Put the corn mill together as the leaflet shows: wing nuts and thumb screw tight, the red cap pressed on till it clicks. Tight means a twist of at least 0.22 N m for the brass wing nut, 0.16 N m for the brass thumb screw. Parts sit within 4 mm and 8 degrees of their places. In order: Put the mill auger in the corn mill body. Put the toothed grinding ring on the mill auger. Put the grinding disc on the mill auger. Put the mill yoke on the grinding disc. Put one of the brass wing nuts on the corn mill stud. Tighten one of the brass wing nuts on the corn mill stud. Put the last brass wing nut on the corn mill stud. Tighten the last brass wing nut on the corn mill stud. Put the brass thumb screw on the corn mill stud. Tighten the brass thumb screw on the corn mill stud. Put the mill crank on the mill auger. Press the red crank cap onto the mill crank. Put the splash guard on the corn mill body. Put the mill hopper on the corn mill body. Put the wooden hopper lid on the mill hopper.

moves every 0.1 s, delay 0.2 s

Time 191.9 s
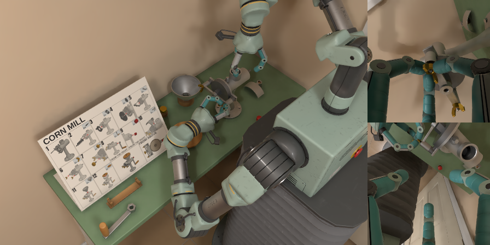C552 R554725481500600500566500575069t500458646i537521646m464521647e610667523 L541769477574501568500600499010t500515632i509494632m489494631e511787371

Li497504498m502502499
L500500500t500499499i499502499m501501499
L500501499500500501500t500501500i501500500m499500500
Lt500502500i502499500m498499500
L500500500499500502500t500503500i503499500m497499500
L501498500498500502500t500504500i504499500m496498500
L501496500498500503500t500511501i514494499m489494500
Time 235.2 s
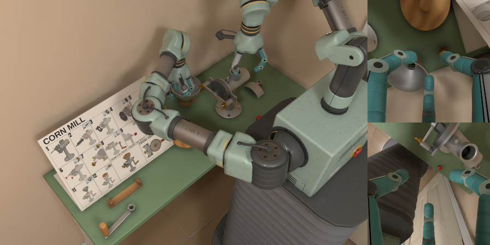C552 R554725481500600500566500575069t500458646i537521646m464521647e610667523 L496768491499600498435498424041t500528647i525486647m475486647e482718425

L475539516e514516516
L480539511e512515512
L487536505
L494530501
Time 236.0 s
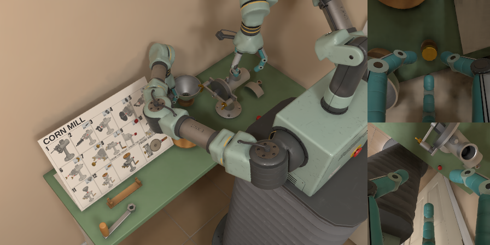C552 R554725481500600500566500575069t500458646i537521646m464521647e610667523 L483791499498600497437497422041t500528647i525486647m475486647e487728430

hold
hold
hold
L501498498
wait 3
L500506499500499500500
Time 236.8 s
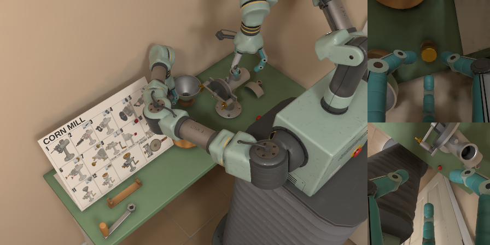C552 R554725481500600500566500575069t500458646i537521646m464521647e610667523 L483791499498600498437497422041t500528647i525486647m475486647e487728430

L500514499
L501519499
L501518499
L501516499
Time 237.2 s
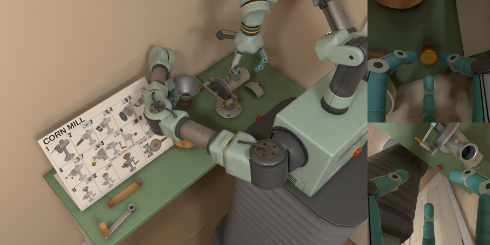C552 R554725481500600500566500575069t500458646i537521646m464521647e610667523 L483795499498600497438497421041t500528647i525486647m475486647e488730430

L501514498
L501509498
L501503499
hold
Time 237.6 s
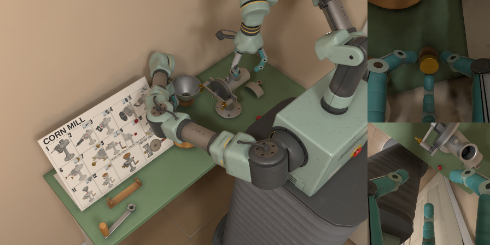C552 R554725481500600500566500575069t500458646i537521646m464521647e610667523 L483801499498600497438496421041t500528647i525486647m475486647e489733430

hold
hold
Lt500495500i496502500m504502500
hold
Lt500494500i496502500m504502500
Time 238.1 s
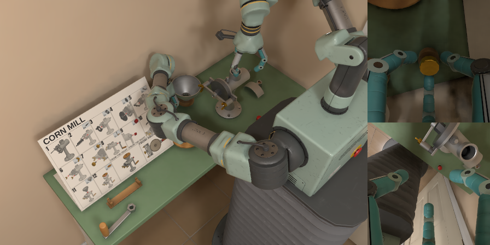C552 R554725481500600500566500575069t500458646i537521646m464521647e610667523 L483801499498600498438497421039t500527647i524486647m476486647e490734430

Lt500495500i496502500m504502500
Li496502500m504502500
Lt500494497i493504497m507504497
Lt500489494i486508492m514508492
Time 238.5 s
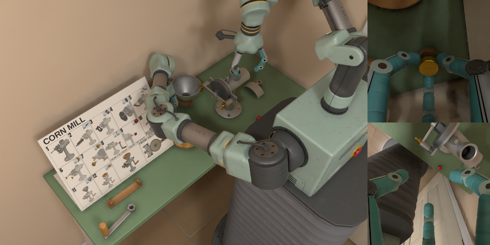C552 R554725481500600500566500575069t500458646i537521646m464521647e610667523 L483801499498600498438497421028t500521647i519489647m481489647e490734430

Lt500490495i488507493m512507493
Lt500489495i486508493m514508493
Lt500484492i481511489m519511489
Lt500483491i479512487m521512487
hold
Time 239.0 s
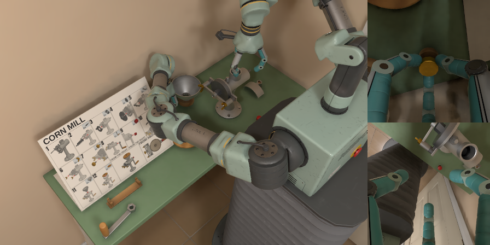C552 R554725481500600500566500575069t500458646i537521646m464521647e610667523 L483801499498600497438497421024t500519646i517490645m482490645e490734430

L501496499t500483491i479513487m521513487
L501488499t500482491i478513486m522513486
L501477499i478514486m522514486
L502468498
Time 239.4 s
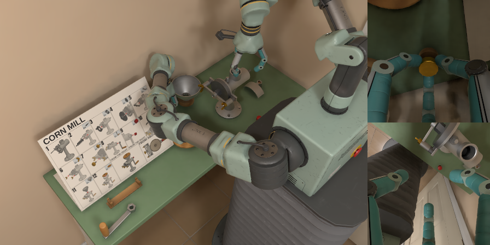C552 R554725481500600500566500575069t500458646i537521646m464521647e610667523 L483801499498600497438497421023t500519645i517490645m483490645e489733430

L504463497
L508460494
L513458492501500500500
L522459484503498497500
